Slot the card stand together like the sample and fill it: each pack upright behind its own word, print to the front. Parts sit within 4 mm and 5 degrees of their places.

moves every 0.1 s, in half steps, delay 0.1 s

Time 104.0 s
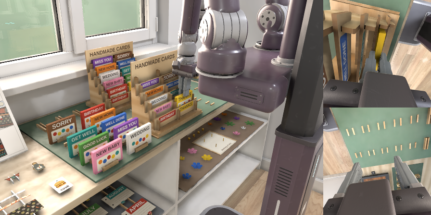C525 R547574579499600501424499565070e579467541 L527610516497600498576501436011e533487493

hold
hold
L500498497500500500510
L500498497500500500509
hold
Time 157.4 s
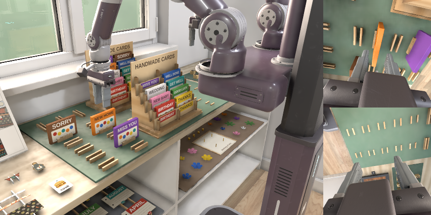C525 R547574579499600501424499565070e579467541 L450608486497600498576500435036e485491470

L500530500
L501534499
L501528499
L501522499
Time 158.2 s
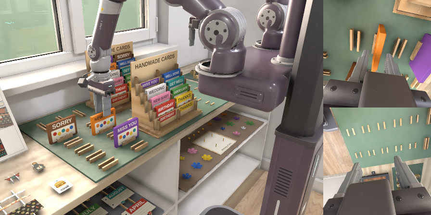C525 R547574579499600501424499565070e579467541 L450617486497600497576500435036e482498471

L501498499500500500464
hold
hold
hold
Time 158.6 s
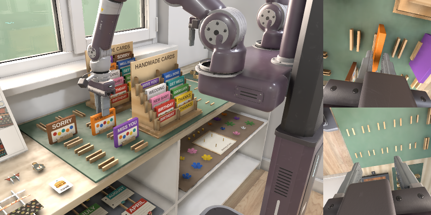C525 R547574579499600501424499565070e579467541 L450617486498600497576500435011e482498471

L503494500
L503476500
L501452499
L501426499
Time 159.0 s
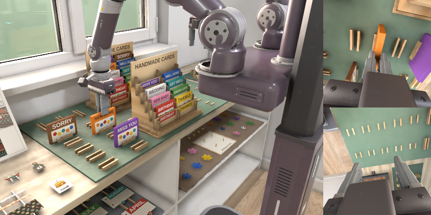C525 R547574579499600501424499565070e579467541 L450615486497600497576500435011e482497471

L504406498
L514396494
L528394488
L549402478
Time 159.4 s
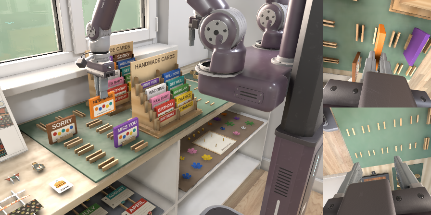C525 R547574579499600501424499565070e579467541 L451597485497600498576501435011e490484467

L567412467
L574420463
L575426464
L569440477
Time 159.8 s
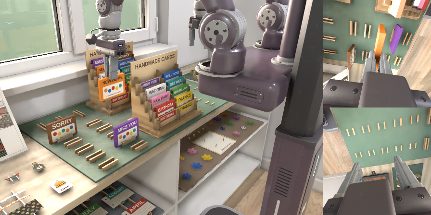C525 R547574579499600501424499565070e579467541 L463578480496600498576502435011e505468459

L561456497
L560476530
L564492561
L571498579
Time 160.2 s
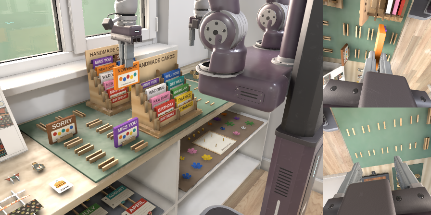C525 R547574579499600501424499565070e579467541 L476568479497600498576501435011e518460455

L574500584
L571500579
L560504568
L535512547
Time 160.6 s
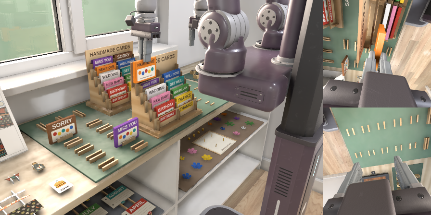C525 R547574579499600501424499565070e579467541 L491569496497600497576500435011e524460462

L513516529
L502512513
hold
hold
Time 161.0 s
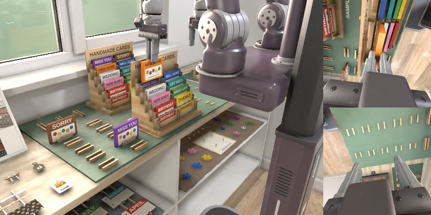C525 R547574579499600501424499565070e579467541 L495571504498600497576500435011e524462467

hold
hold
L499518501
L497538503
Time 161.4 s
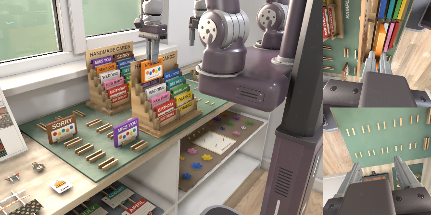C525 R547574579499600501424499565070e579467541 L495571504498600498576500435011e524462467

L497552503
L500556500
L501548496
L501538496
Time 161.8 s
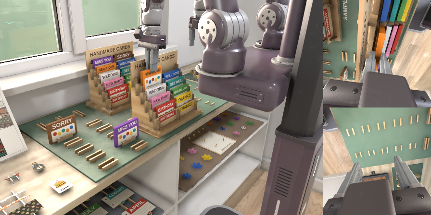C525 R547574579499600501424499565070e579467541 L495582505498600497576500435011e519467473

L501528499
L501522499
L501510499
hold
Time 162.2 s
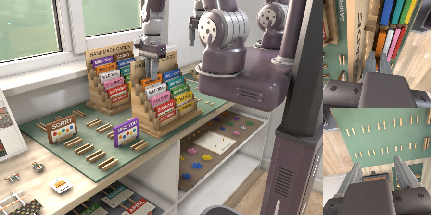C525 R547574579499600501424499565070e579467541 L495589504498600497576500435011e516471477

hold
L501498499500500500510
L501498499500500500509
hold
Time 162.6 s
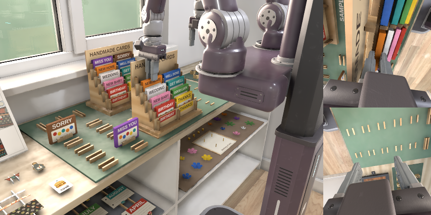C525 R547574579499600501424499565070e579467541 L495589504498600498576500435021e516471477

hold
L500496497
L506478494
L508458488
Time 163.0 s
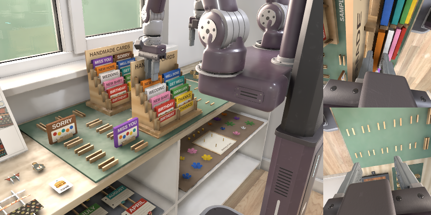C525 R547574579499600501424499565070e579467541 L495589504498600497576500435020e516471477

L505456477
L495464465
L469480446501500499500
L444492428
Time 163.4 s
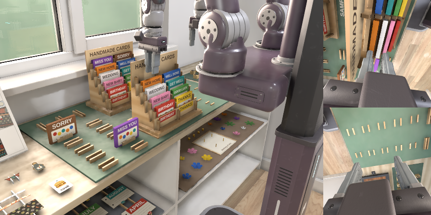C525 R548574579499600501424499565070e579467541 L494580499498600498576501435020e520466470

L430502420501498499500
L422506423501498499516
L411512434501500499500
L404520447
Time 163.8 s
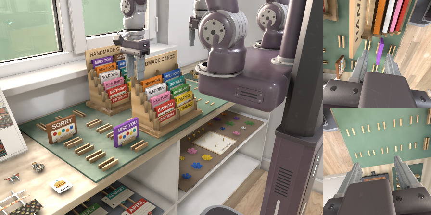C525 R547574579499600501424499565070e579467541 L479581483500600500576500436036e512465462

L398526459
L396530467
L395534474
L396536479
